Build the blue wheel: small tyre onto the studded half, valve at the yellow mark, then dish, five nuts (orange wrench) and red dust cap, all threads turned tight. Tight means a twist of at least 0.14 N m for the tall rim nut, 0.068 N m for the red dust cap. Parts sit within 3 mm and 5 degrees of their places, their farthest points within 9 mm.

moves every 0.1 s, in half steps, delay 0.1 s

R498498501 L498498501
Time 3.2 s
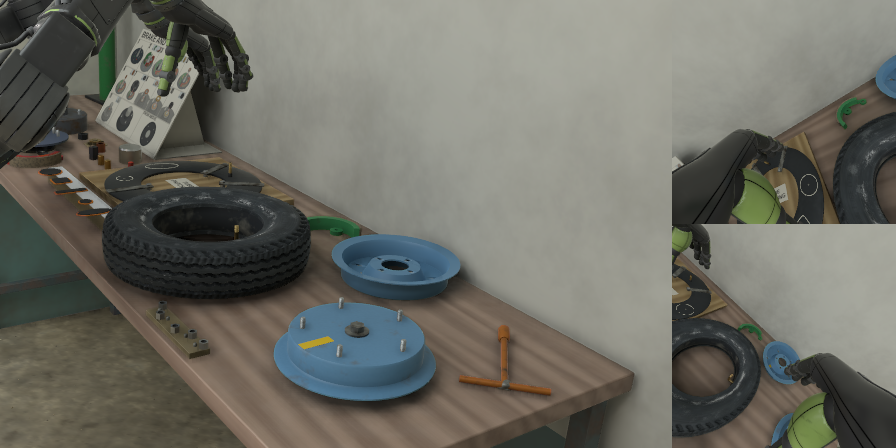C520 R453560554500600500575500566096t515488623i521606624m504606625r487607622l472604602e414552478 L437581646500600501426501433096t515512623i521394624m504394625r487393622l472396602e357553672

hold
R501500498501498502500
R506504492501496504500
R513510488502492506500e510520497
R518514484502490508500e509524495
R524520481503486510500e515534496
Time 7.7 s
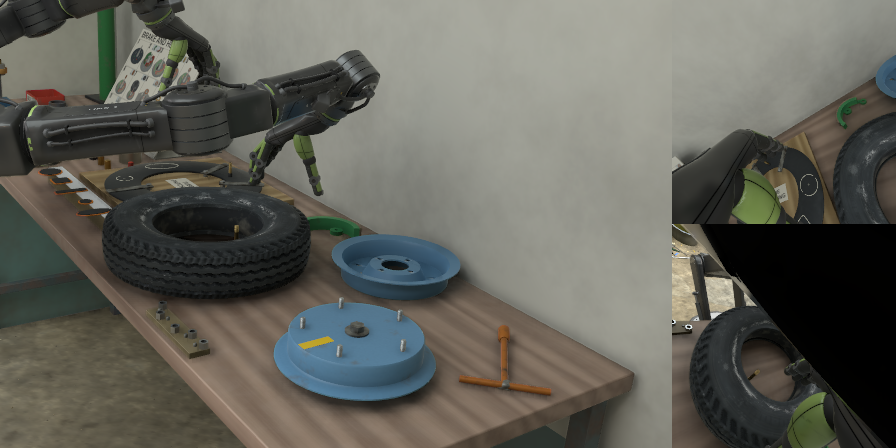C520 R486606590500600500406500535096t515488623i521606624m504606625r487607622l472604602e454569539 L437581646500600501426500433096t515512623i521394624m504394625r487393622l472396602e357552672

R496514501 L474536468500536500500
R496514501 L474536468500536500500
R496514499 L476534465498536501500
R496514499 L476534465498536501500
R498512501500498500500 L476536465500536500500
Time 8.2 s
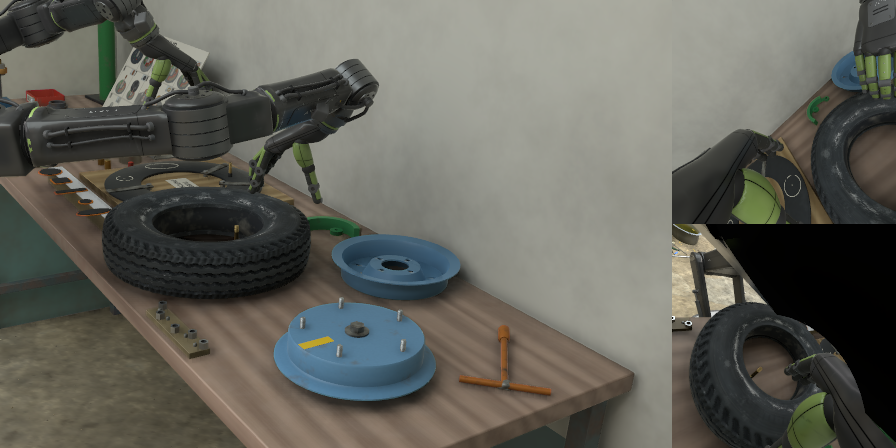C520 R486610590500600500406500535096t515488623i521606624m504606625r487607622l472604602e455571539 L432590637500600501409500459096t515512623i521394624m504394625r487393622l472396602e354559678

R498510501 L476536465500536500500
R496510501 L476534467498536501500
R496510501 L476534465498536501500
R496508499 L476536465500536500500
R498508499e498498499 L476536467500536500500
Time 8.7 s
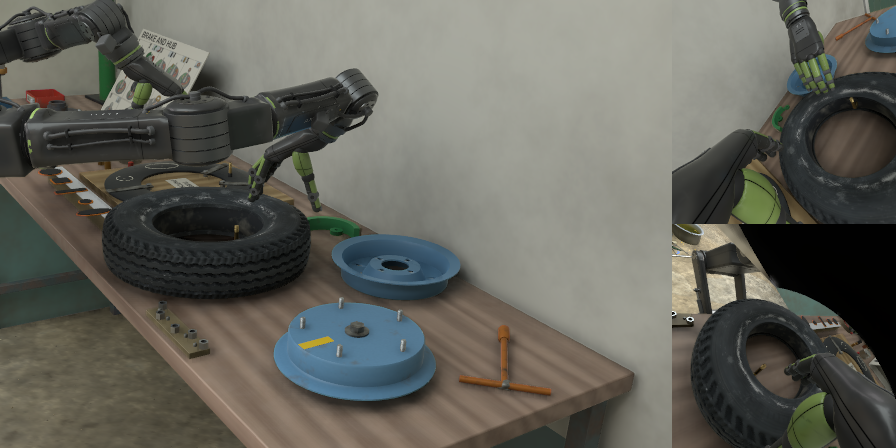C520 R486614591500600500406500534096t515488623i521606624m504606625r487607622l472604602e455573539 L426600628500600500400500492096t515512623i521394624m504394625r487393622l472396602e352568683

R498508499 L478534467498534501500e496524507
R496506501 L478534465498534501500
R496508501 L476536465500536500500
R498508499 L477538471500532500500
R498506499 L484546480498522501500
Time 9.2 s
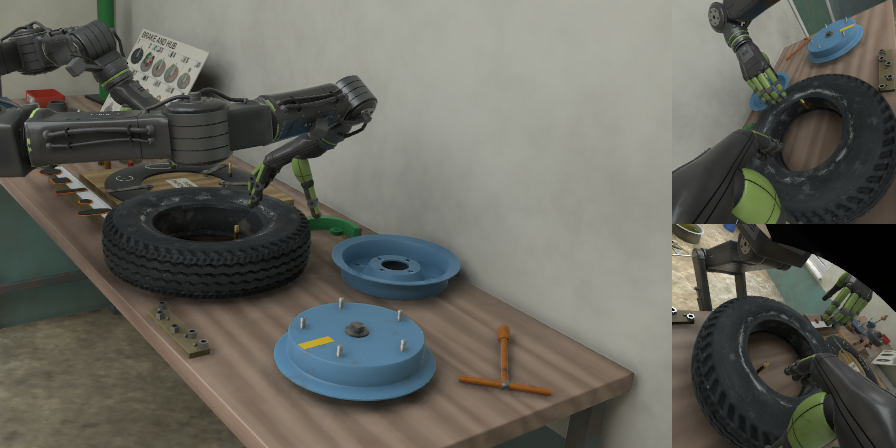C520 R486617591500600500406500534096t515488623i521606624m504606625r487607622l472604602e455573538 L420610618500600500403500524096t515512623i521394624m504394625r487393622l472396602e351575685

R496506501 L491550490498510501500
R496504501 L495534495500504500500
hold
hold
hold
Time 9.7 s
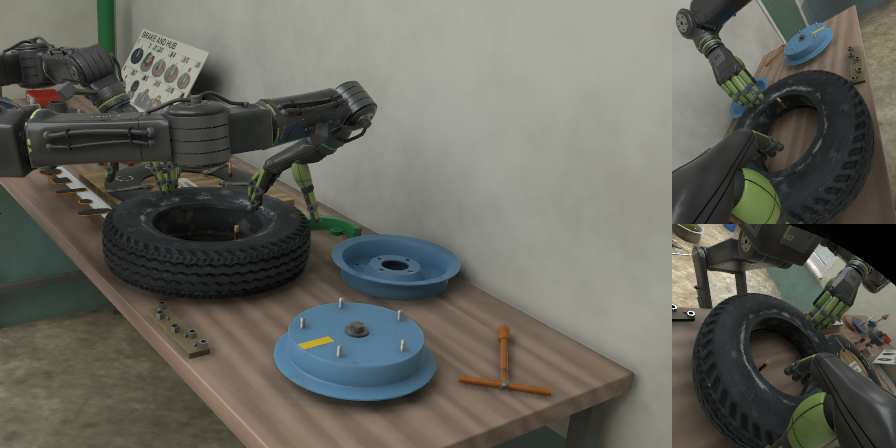C520 R486619591500600500406500534096t515488623i521606624m504606625r487607622l472604602e455574538 L418619615500600500406500535096t515512623i521394624m504394625r487393622l472396602e350582685

hold
hold
L496496501
hold
L496496501
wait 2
R493516496 L499518490500498500500
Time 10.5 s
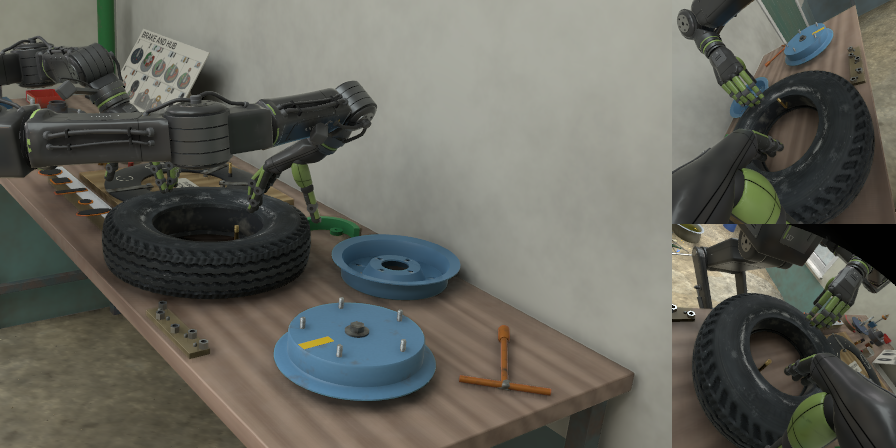C520 R486619590500600500406500534096t515488623i521606624m504606625r487607622l472604602e455574538 L418619616500600500406500535096t515512623i521394624m504394625r487393622l472396602e350582686

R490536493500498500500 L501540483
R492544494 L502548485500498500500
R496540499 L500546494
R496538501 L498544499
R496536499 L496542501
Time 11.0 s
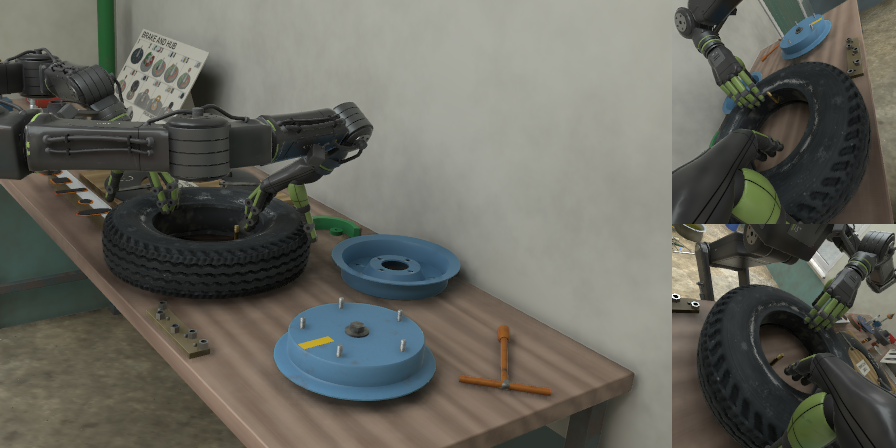C520 R485629590500600500406500534096t515488623i521606624m504606625r487607622l472604602e455578536 L419629613500600500406500533096t515512623i521394624m504394625r487393622l472396602e352587684

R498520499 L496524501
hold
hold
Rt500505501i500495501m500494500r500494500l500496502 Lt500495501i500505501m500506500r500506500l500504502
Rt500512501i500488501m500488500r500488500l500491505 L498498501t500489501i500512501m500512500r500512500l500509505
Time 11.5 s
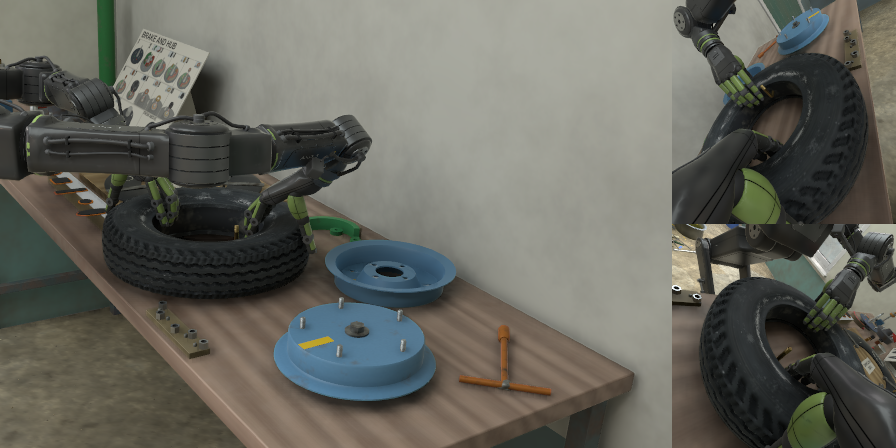C520 R485633589500600500406500534096t515488623i521605624m504606625r487607622l472604602e455581536 L419634613500600500406500533096t515512623i521394624m504394625r487393622l472396602e351591684

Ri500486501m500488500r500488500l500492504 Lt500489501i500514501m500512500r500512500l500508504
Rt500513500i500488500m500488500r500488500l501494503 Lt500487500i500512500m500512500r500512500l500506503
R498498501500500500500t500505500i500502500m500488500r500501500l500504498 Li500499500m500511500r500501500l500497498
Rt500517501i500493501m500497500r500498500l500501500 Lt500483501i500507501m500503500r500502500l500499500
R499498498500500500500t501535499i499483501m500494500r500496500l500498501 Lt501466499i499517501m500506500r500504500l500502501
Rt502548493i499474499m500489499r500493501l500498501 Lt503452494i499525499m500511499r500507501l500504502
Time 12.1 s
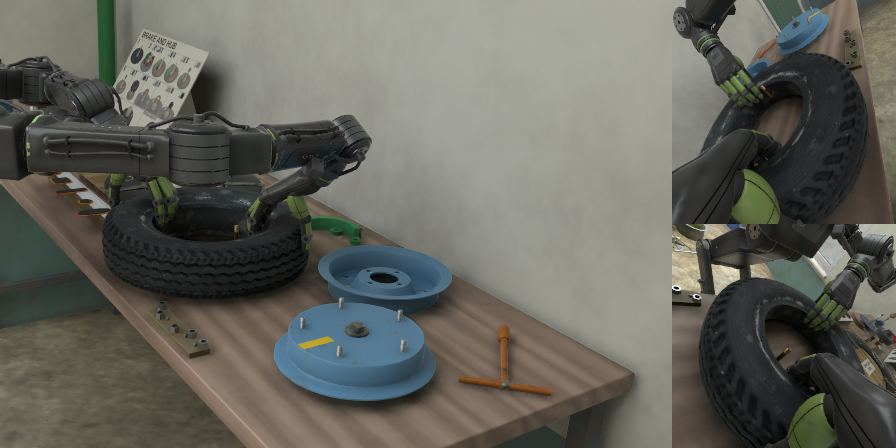C520 R485633590500600500406500533080t515499624i521595626m504594625r488596622l472600605e455581536 L419634613500600500406500534080t515501624i521406626m504407625r488404621l472402606e351591684

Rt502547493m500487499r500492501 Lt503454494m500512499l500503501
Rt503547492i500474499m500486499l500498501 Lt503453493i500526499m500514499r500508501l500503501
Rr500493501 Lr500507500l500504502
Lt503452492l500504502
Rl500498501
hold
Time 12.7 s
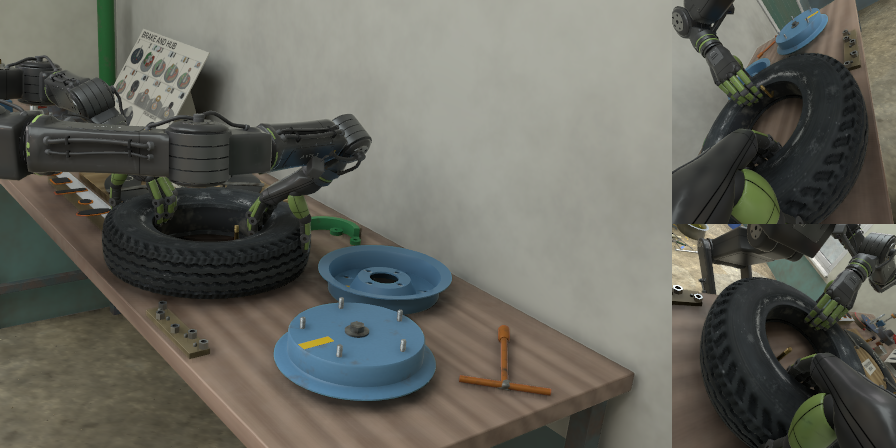C520 R485633590500600500405500533077t515501625i521594626m504594625r488596622l472598606e455580536 L419634613500600501406499534077t515499625i521407626m504407625r487405621l472404606e352591684

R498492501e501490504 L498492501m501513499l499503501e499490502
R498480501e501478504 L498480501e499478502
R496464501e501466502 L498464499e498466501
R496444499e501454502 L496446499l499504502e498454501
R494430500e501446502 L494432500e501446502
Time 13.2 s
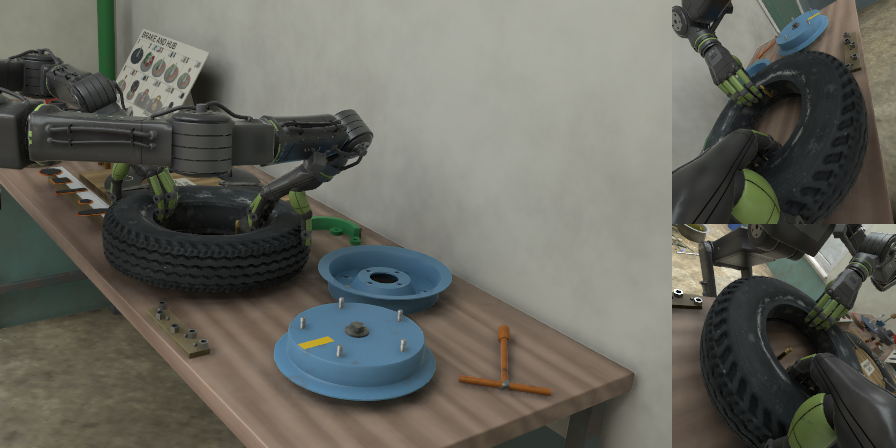C520 R485629590500600499405500533077t515502625i521594625m504594625r488596622l472597606e455577536 L419630613498600501406498534077t516499625i521407626m504407625r488405621l472405607e352587684

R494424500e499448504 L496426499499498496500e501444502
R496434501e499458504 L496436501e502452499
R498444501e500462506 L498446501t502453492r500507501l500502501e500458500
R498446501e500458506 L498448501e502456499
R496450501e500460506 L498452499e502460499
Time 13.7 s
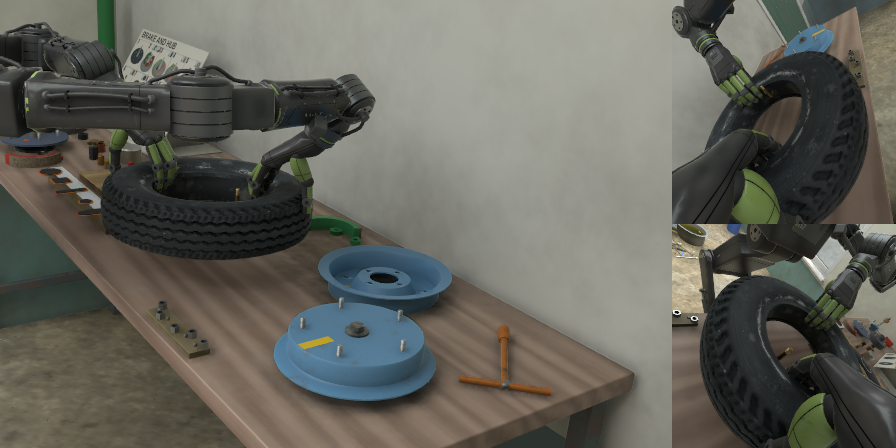C520 R485615590500600499405500533077t515502625i521594625m504595626r488596622l472597606e455564536 L419616613499600500406499534077t516499625i521407626m504407626r488405622l472404607e351574684

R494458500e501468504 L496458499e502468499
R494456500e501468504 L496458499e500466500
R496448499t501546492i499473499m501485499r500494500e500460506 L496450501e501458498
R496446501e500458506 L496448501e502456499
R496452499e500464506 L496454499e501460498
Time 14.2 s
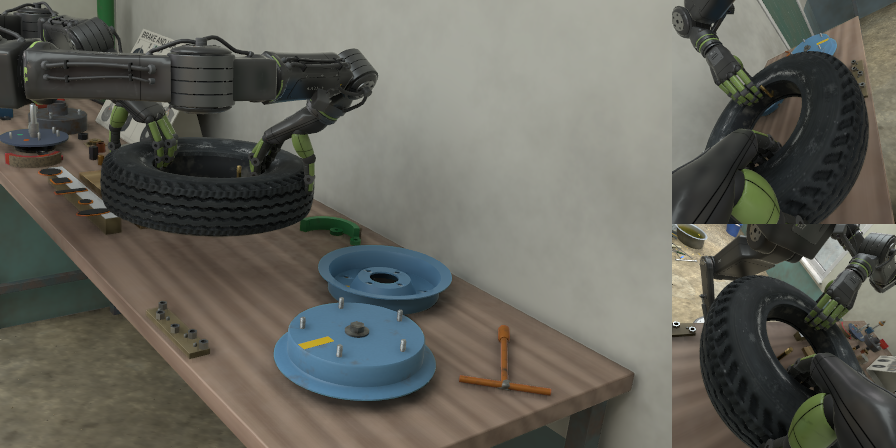C520 R485605590500600500405500533077t515502625i521594625m504594626r488596622l472597606e455554535 L419606613499600500406499534077t516499625i521407626m504407626r488405622l472404607e351564684

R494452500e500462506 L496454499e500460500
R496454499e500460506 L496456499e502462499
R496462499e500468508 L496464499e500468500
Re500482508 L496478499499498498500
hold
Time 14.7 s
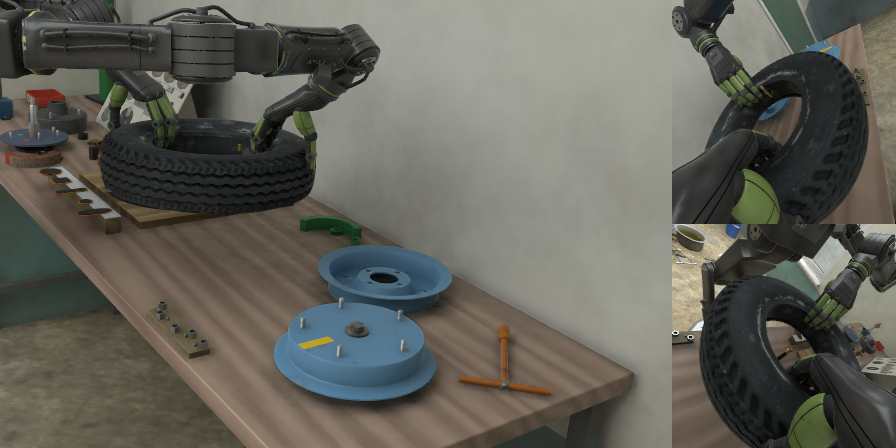C520 R485596590500600500406500533077t515502625i521594625m504594626r488596622l472597606e455544535 L419597613499600500406499534077t516499625i521407626m504407626r488405622l472404607e351554684

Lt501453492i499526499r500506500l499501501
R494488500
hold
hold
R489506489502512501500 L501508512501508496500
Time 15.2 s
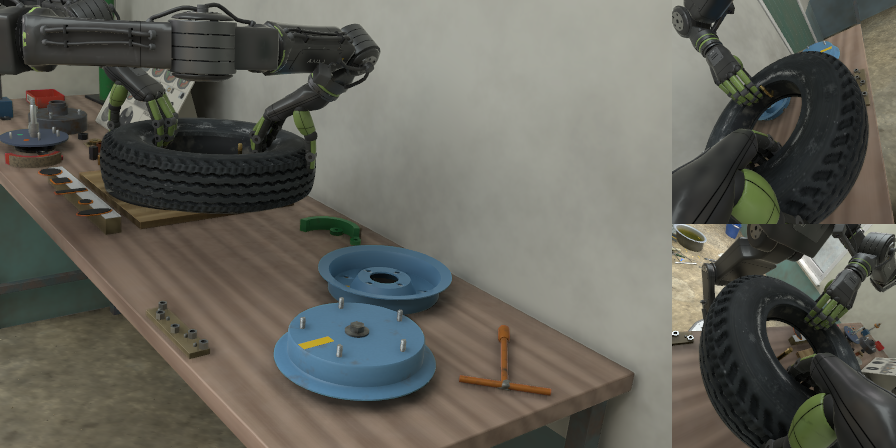C520 R485596590500600500406500533077t515502625i521594625m504594626r488596622l472597606e455543535 L419598613499600500406499534077t516499625i521407626m504407626r488405622l472405607e351553684

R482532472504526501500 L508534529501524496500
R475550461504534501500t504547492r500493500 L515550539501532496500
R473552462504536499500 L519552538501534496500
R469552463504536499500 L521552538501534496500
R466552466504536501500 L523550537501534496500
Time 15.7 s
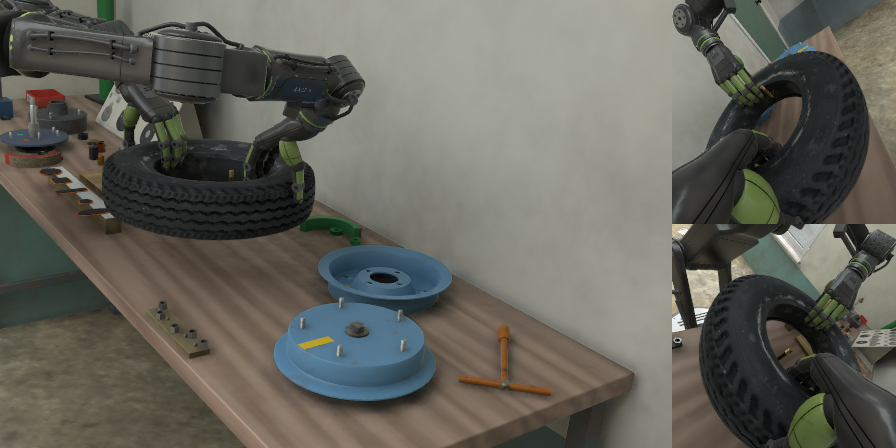C520 R481609582502600501417501556077t515501625i521593626m504594626r488596622l472597606e453547520 L423611621501600502417499556077t515500625i521408626m504407626r488405622l472405607e347559686

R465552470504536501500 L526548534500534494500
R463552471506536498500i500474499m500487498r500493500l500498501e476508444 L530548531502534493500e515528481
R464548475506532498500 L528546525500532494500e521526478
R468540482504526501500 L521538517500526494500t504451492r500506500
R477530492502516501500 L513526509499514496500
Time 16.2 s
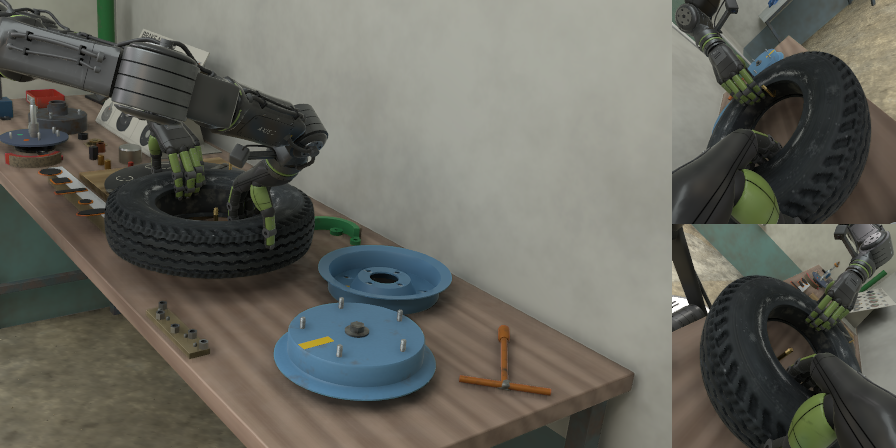C520 R474625574504600503438500578077t516501625i521593626m504593626r488595622l472596607e446550503 L431627630503600504438499579077t514500624i521408626m504407626r488405622l472405607e348567683

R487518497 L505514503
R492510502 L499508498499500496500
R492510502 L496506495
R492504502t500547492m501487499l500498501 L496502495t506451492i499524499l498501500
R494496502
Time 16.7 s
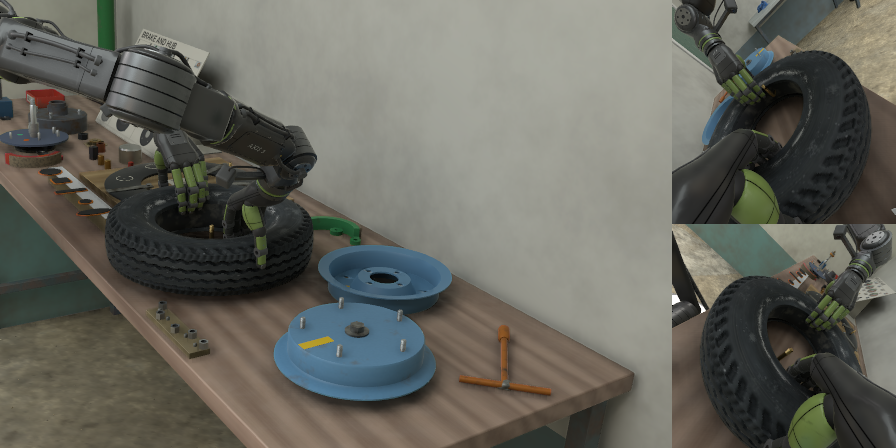C520 R472632573503600502442500582077t516501625i521593626m504593626r488595621l472596607e445552501 L432633631504600505442498582077t514500624i521408626m505407626r488405622l472405607e350571681

hold
hold
R495496504502498499500t499543495i500477500m500488499 Lr500507501l499501500
Rt499520500i500490501m500495500r500497500l500499500
Rt500499500i500501500m500501500r500501500l500501500
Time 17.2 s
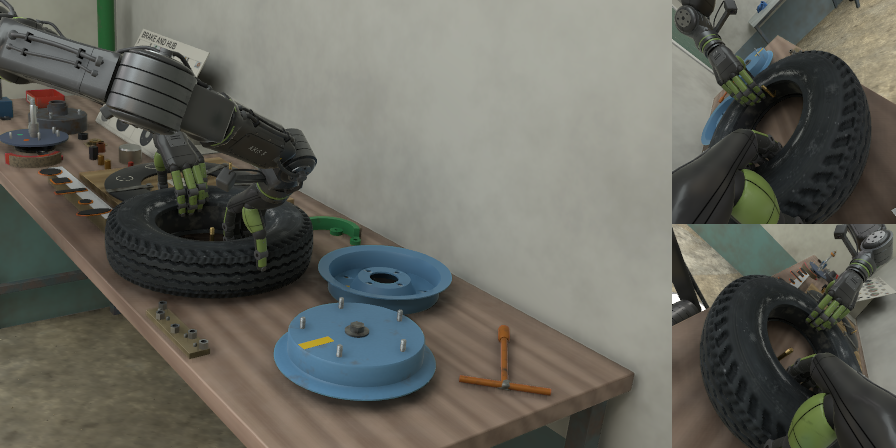C520 R472633574504600503442500581078t516500625i521593626m504593626r488594621l472595607e445552502 L432634631504600505443498582077t515500625i522408626m505408626r488405622l472407608e350571680

R494494502t500498500i500503500m500503500r500503500l500503499 Lt505451492r499506500
Rt500497500i500505500m500505500r500505500l499505498
Rt500490499i500512499m500512500r500509500l500508496
Rt500490498l500508496
Rr500507500
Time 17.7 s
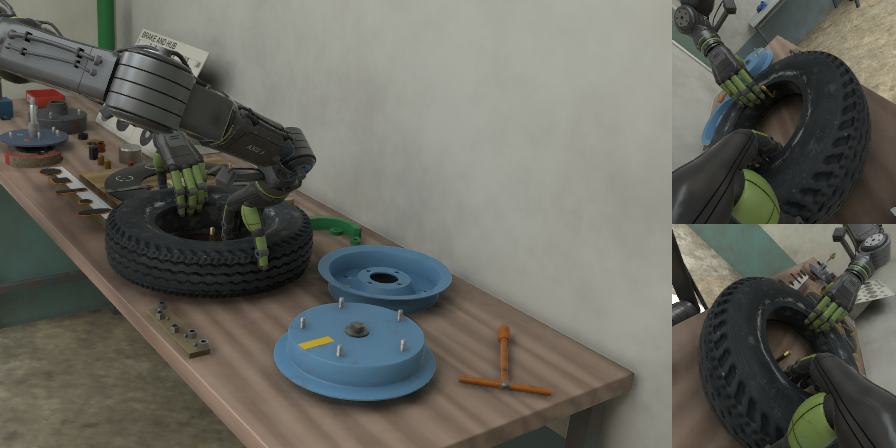C520 R472632574504600503442499581096t516491624i521602625m504602626r488602622l472600604e445552502 L432634631505600505443499582077t516500625i522408626m505408626r488406622l472407608e350571680

Rt499498500
hold
hold
hold
Rt500501500
R498484499
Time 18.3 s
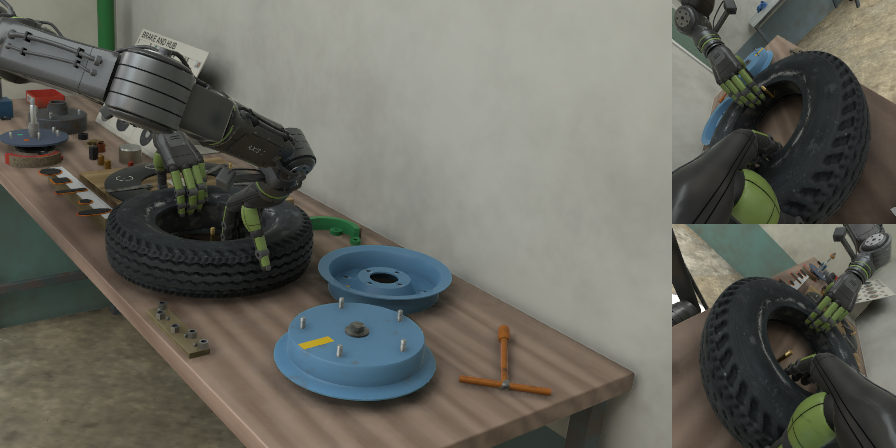C520 R472632574504600503442499581096t515487623i521605624m504606626r488607622l472605602e445552502 L432634631505600505442499582077t516500625i522408626m505408626r488406622l472407608e350571680

R498466499
R498442499
R500426500
R505430503500506500500
R514444504500514500500
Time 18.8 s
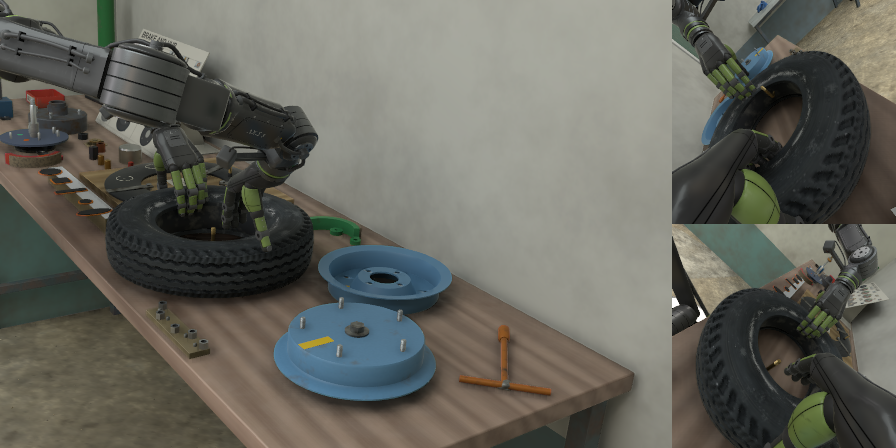C520 R472622574504600503441499581096t515488623i521605624m504606626r488607622l472605602e444550499 L432634631505600505442499582077t516500625i522408626m505408626r488406622l472407608e350571680

R527466507501524502500
R538486510501532502500e509490510
R541498513499534502500e509494516 Li499525499m499512499l499498499
R543498513498536501500
R543500511500536500500
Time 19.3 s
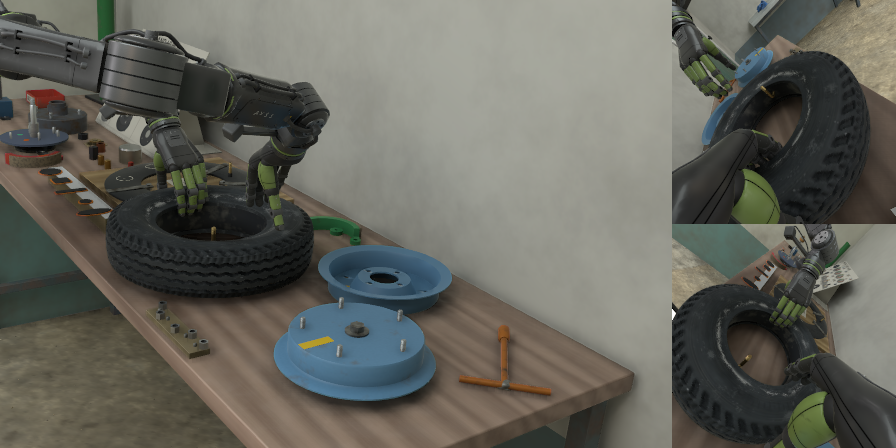C520 R480614576503600503461499592096t515488623i521605624m504606626r488607622l472605602e444548499 L432634631504600505442498582077t516500625i522408626m505408626r488406622l472407608e350571680

R543500511500536500500
R541500511501536502500
R541500513501534502500
R543498513500534500500
R543498513500536500500
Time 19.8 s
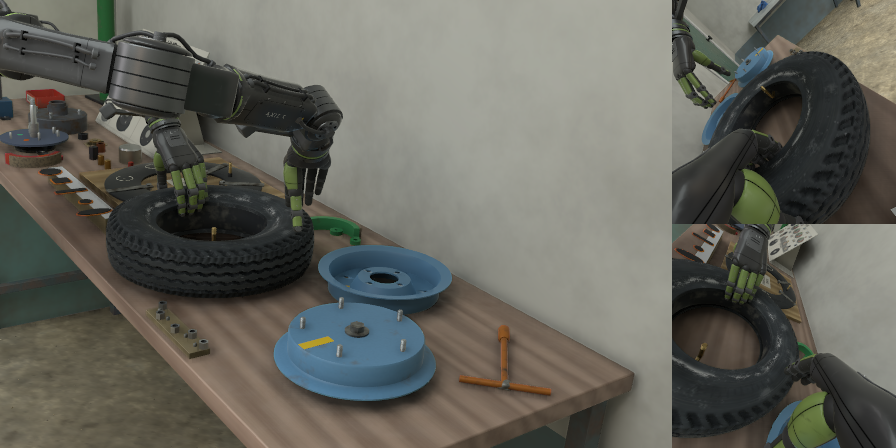C520 R492615579501600502493499600096t515488623i521605624m504606626r488607622l472605602e446548503 L432634631504600505442499582077t516500625i522408626m504408626r488406622l472407608e350571680

R541500511500536500500
R541504511500536500500
R543510513500536500500
R541516513500534500500e516496535
R541522511500534500500e514496535
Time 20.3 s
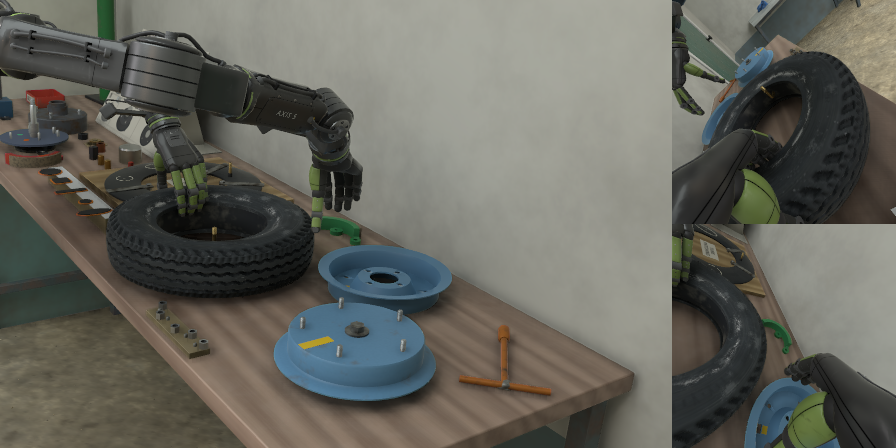C520 R505617582500600501527499596096t515488623i521605624m504606626r488607622l472605602e448549508 L432634631505600505442499582077t516500625i522408626m504408626r488406622l472407608e350571680

R541522511500536500500e515506537 Lt503450492l500497499
R541528511500536500500e513514540
R541530513499536498500e515512548
R543532513499536498500e515510554 Lt502451492m500512498l500503501
R541534511499534498500e514514556 Lr500506500l500502501
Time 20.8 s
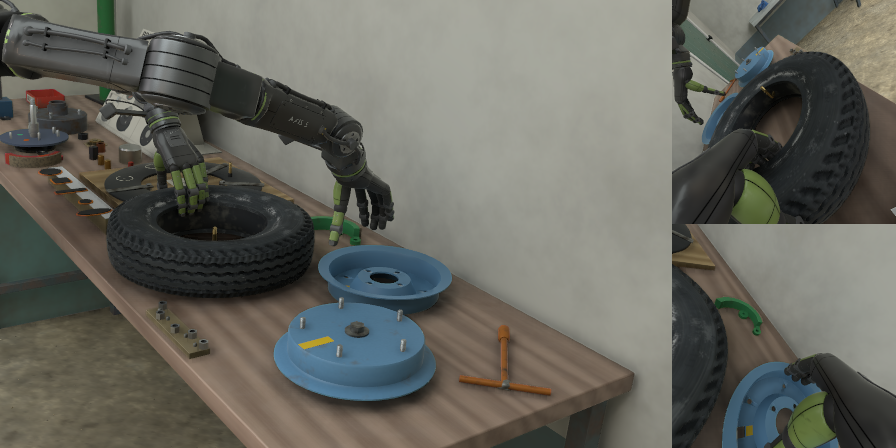C520 R517625585499600501557500582096t515488623i521605624m504606626r488607622l472605602e452550517 L432634632504600505442498581077t516500625i521408626m504408626r488406622l472404607e350571680

R527522507499524498500e508508542
Ll500505502
R498496501 Ll500501500
R496496499500500500500 Ll500502501
hold
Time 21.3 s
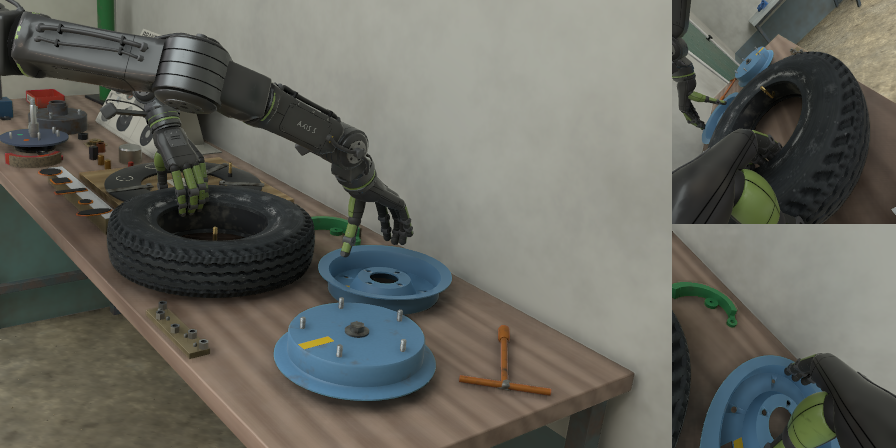C520 R524630587500600501570500571096t515488623i521605624m504606626r488607622l472605602e454551525 L432634632504600505442498581077t516500625i521408626m504408626r488406622l472407608e350571680

Ll500502501
hold
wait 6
Lt501450492l501501500
hold
hold
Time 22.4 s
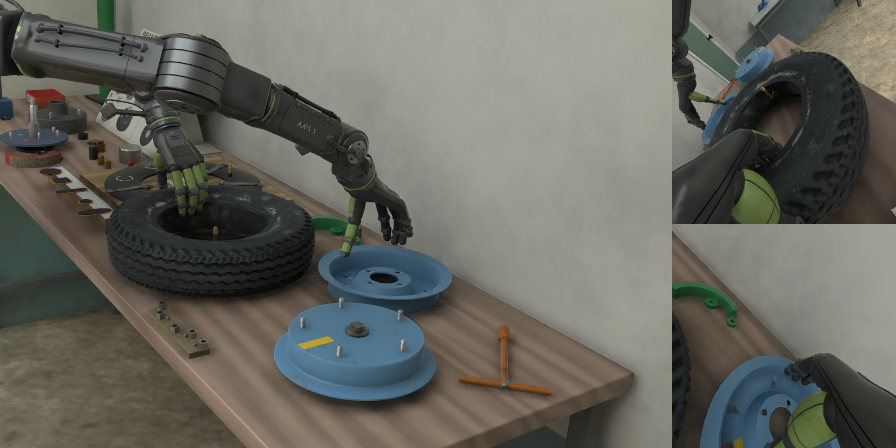C520 R524630587500600501570500571096t515488623i521605624m504606626r488607622l472605602e454551525 L432634632504600505442498581077t516500625i521408626m504408626r488406622l473407608e350571680

Lm501512499r500506500l500502501
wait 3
Ll500501500
hold
hold
Ll500502501
hold
hold
Ll500501500
hold
hold
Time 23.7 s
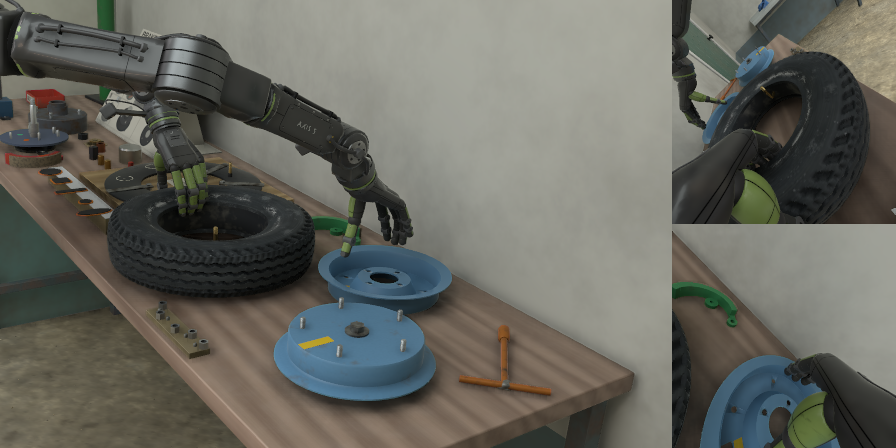C520 R524630587500600501570500571096t515488623i521605624m504606626r488607622l472605602e454551525 L432634632504600505442499581077t516500625i521409626m505408626r488406622l473408608e350571680

Lt500450492l500502501
hold
hold
Ll500501500
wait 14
R496516501
R499538502
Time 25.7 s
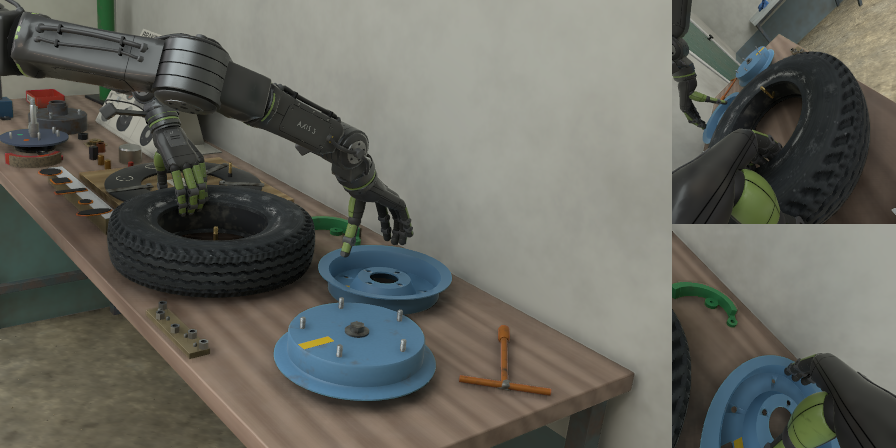C520 R524630587500600501570500571096t515488623i521605624m504606626r488607622l472605602e454551525 L432634632505600505442499581077t516500625i521409626m505408626r488406622l473408608e350571680

R499548504
R500542506
R499528513
R498512521
R497502528
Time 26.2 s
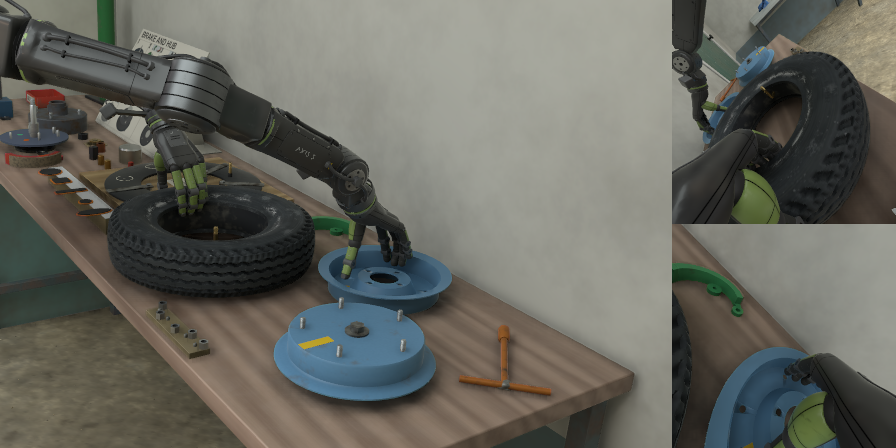C520 R525641590499600501570500571096t515488623i521605624m504606626r488607622l472605602e454559531 L432634632505600505442499581077t516501625i521409626m505408626r488406622l473408608e350571681

R498496530
R497494532
R496494538i502505499
R496496545i503507498m501504499
R495496547i504509497m502506498
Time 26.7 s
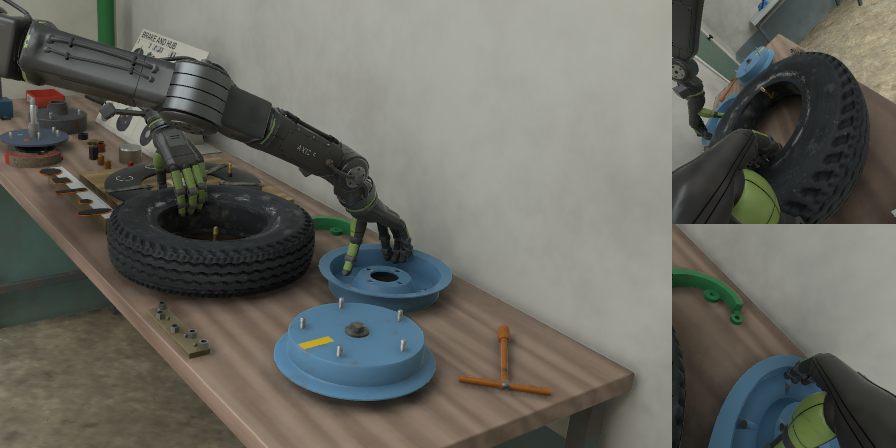C520 R526642596500600501571500570096t515488623i519600626m503602626r488607622l472605602e454561537 L432633631505600505442498581077t516501625i521409626m505408626r488407622l473408608e350571680

R495494543i504509497
R494490539i504509496m502505498
R491476521i504510496
R492454502i504510496m501505499
R493430491i504510496m500501500e509452473
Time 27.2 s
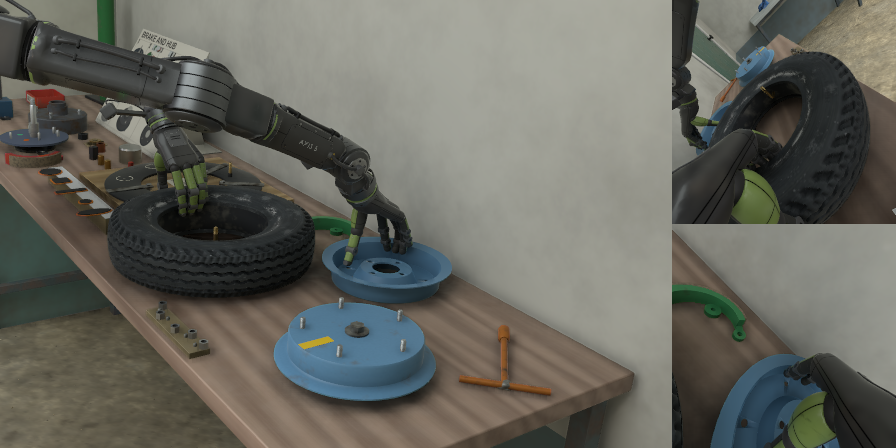C520 R526640603499600500571500571096t515488623i521603625m505608624r488607622l472605602e454562545 L432634632505600505442499581077t516501625i521409626m505408626r488407622l473408608e350571680

R495410491i502511496m499498501e508442469 Lr500507501
R489406491501496498500e505442465
R483412490504492499500i501511495e502454462
R473430487504484499500 Lr500506500
R466452483503476497500
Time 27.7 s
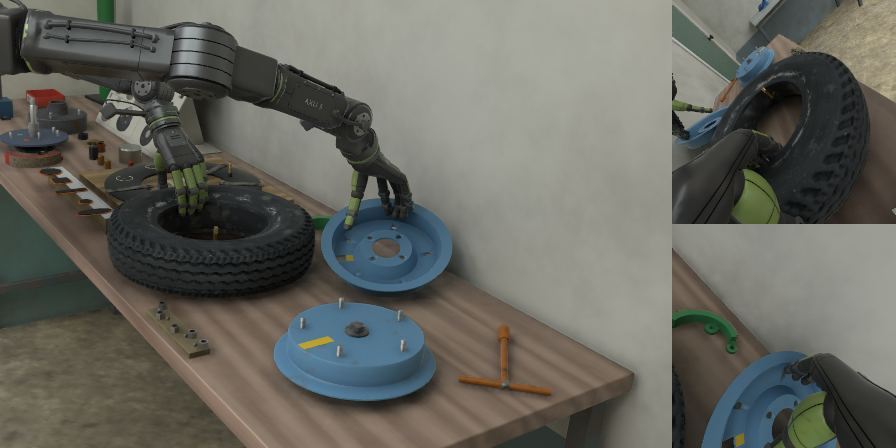C520 R524621600499600500568501573096t515488623i522607624m504607625r488607622l472605602e455548535 L432634632505600505442499581077t516501625i521409626m505408626r488407622l473408608e350571681

R455474480501468498500i500507497
R447484475501464498500
R445490474501462498500i500507497
R446496470501462498500i499498501
R446498472502462499500i499494502
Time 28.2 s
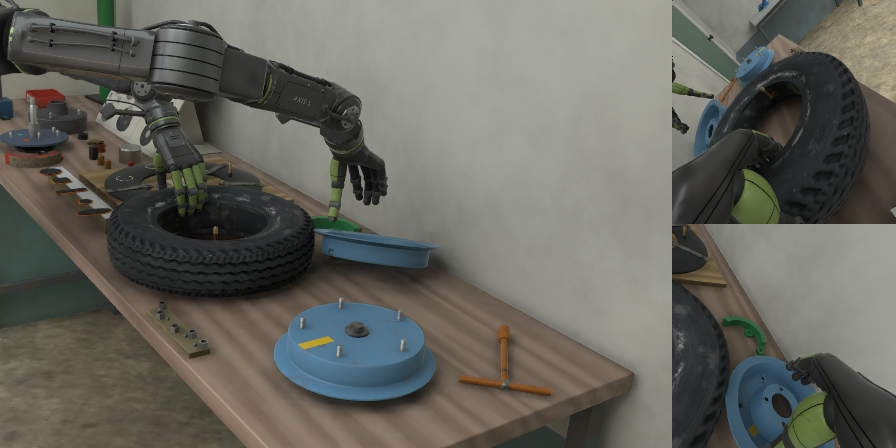C520 R512616594502600500542499591096t515488623i522613621m504607625r488607622l472605602e453546521 L432634632505600505442499581077t516501625i521409626m505408626r488407622l473408608e350571681

R446500472500462500500i499493503
R447498473500462500500
R447498473500462500500
R447496473499462498500e491496476
R444496472499462498500
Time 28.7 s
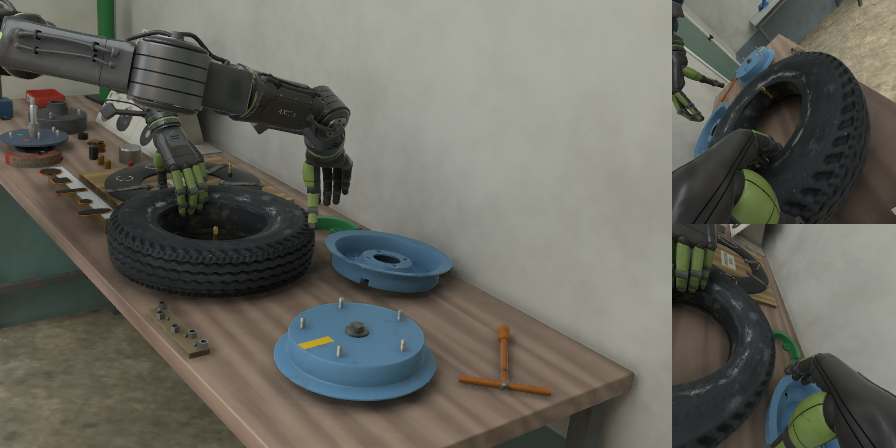C520 R499617587502600502508498600096t515488623i521606624m504607625r488607622l472605602e449549510 L432634632505600505442499581077t516501625i521409626m505408626r488407622l473408608e350571680

R446496472499462498500
R447496473498462501500
R447498473498462501500 Lt499450491l500499500
R447496473499462498500
R447496473499462498500
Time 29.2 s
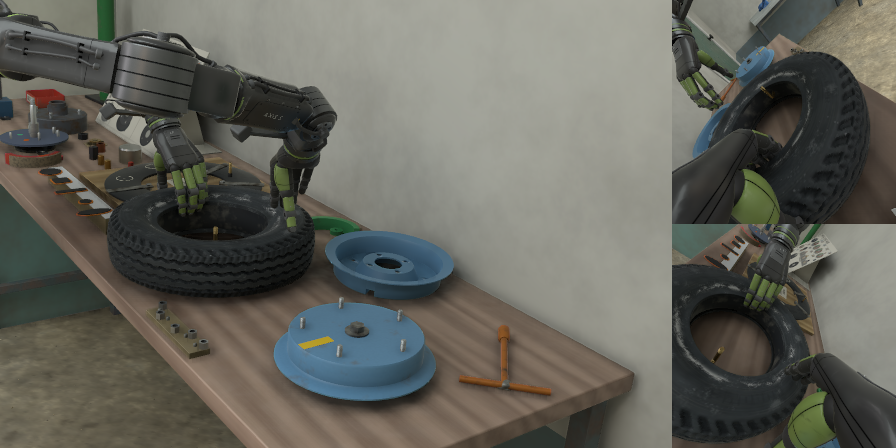C520 R485617580504600502473499596096t515488623i521606624m504607625r488607622l472605602e446548503 L432634632505600505442499581077t516501625i521409626m505408626r488407622l473407608e350572681

R447496473500462500500 Ll500498499
R447496473500462500500
R449496475499466498500 Ll500497499
R468496484499478498500 Lt501450492i499524499m500512498l500506502
Lr500506500l500501500
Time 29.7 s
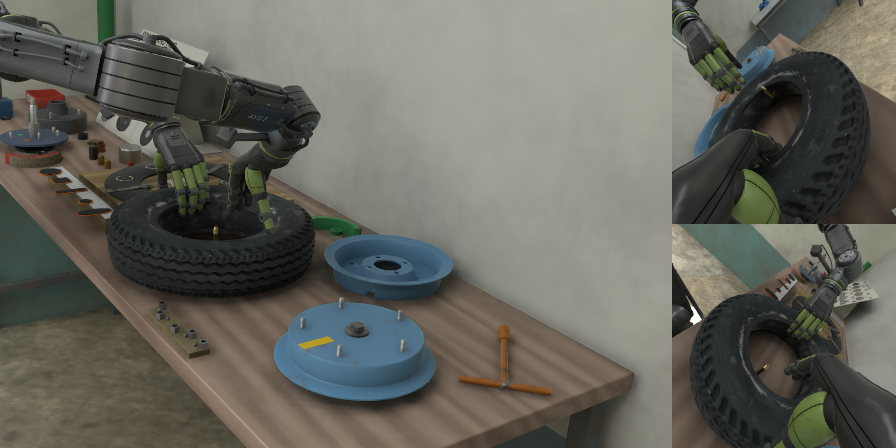C520 R472616574505600503443500582096t515488623i521606624m504607625r488607622l472605602e443549498 L432634632504600505441499581077t515500624i521409626m505408626r488406622l473404606e350572681

hold
Ll500502501
R496500501499500502500 Ll500505502
R499516502497502505500
R504534505495502505500
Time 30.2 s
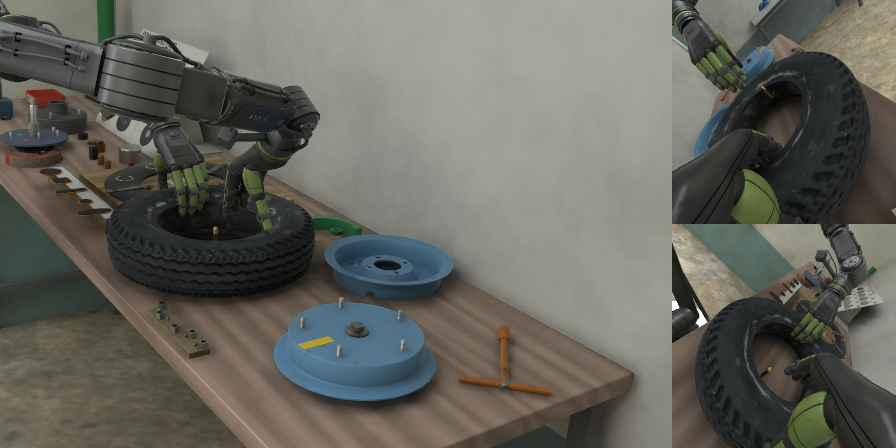C520 R472617574503600503441500581096t515488623i521606624m504607625r488607622l472605602e443549498 L432634632504600505441499581077t515501624i521409626m504408626r488406622l473407608e350572681

R504540505495502505500
R501538504e513508525 Ll500502501
R498534501e509506518
R498532499500500500500e509508518
R496534499 Ll500501500
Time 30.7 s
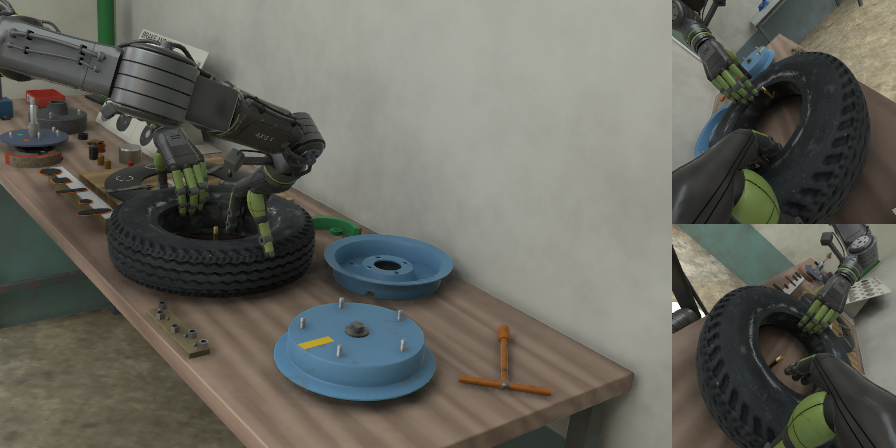C520 R473628575500600500443500582096t515488623i521606624m504607625r488607622l472605602e446551503 L432634632504600505441499581077t515501624i521409626m504408626r488406622l473407608e350571680

R496530499
R498518499
Lr500507500l500502501
hold
Rt500509502i500495501m500494500r500494500l500496503
Rt500515502i500488501m500488500r500488500l500491505 Ll500501500
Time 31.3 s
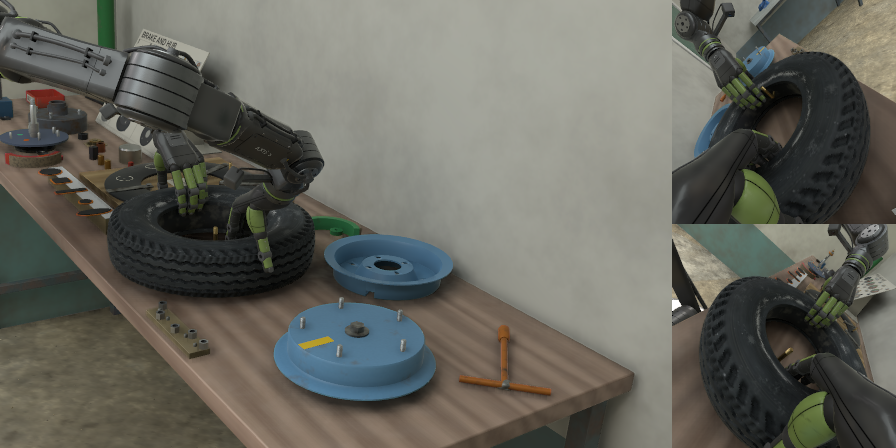C520 R473633575499600500443499582096t515488623i521606624m504607625r488607622l472605602e447553505 L432634632505600505441499581077t515501624i521409626m504408626r488407622l473408608e350571680

R496496499i500486501m500488500r500488500
Rt500499501i500488500m500488500r500488500l500493503
Rt500501502i500499500m500500501r500499500l500499500
Rt500520505i500493501m500498500r500498500
Rt500537503i500486502m500495500r500497500l500501500
